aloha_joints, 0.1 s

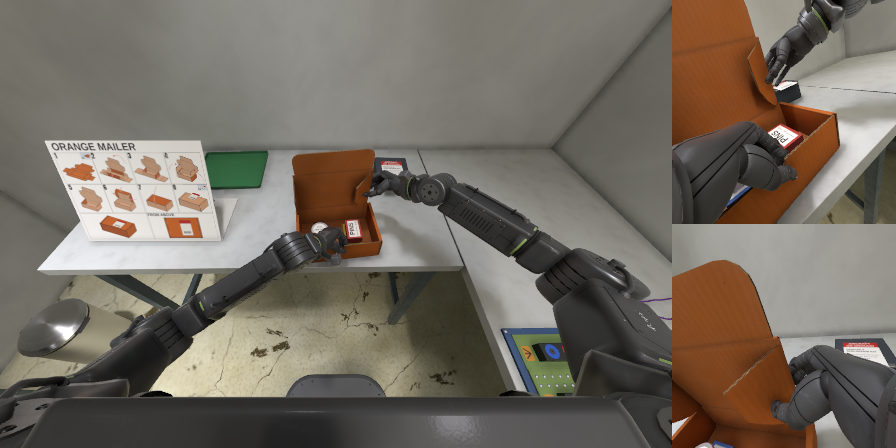R joints 52 43 -62 89 79 -29 48, 610 -85 997, -1 81 -59, 100 1 0, 17, tips 10 26 102, 18 54 104, 4 57 105, -10 62 102, -23 54 92. L joints 26 27 -54 113 18 -57 57, 467 -22 907, 3 -43 -90, -96 23 -14, 0, tips 14 -35 104, 18 -46 106, 5 -42 105, -10 -37 101, -23 -40 92. Torso joints 786. Base. Head 0 52. Camera 129 0 1449, 62 0 -78, 0 -100 0
[0.460, 0.472, -0.947, 1.973, 0.313, -1.003, 1.003, 0.00, 0.014, -0.035, 0.104, 0.018, -0.046, 0.106, 0.005, -0.042, 0.105, -0.010, -0.037, 0.101, -0.023, -0.040, 0.092, 0.913, 0.746, -1.084, 1.546, 1.378, -0.499, 0.842, 0.21, 0.010, 0.026, 0.102, 0.018, 0.054, 0.104, 0.004, 0.057, 0.105, -0.010, 0.062, 0.102, -0.023, 0.054, 0.092, 0.786, 0.000, 0.000, 0.000, -0.001, 0.900]

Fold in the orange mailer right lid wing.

[0.461, 0.470, -0.949, 1.968, 0.315, -1.000, 1.000, 0.00, 0.014, -0.068, 0.084, 0.016, -0.024, 0.094, 0.004, -0.032, 0.099, -0.010, -0.036, 0.101, -0.023, -0.040, 0.092, 0.908, 0.759, -1.076, 1.541, 1.415, -0.501, 0.805, 0.69, 0.014, 0.002, 0.104, 0.017, 0.075, 0.104, 0.004, 0.075, 0.104, -0.010, 0.074, 0.103, -0.023, 0.068, 0.092, 0.786, 0.000, 0.000, 0.000, 0.000, 0.899]
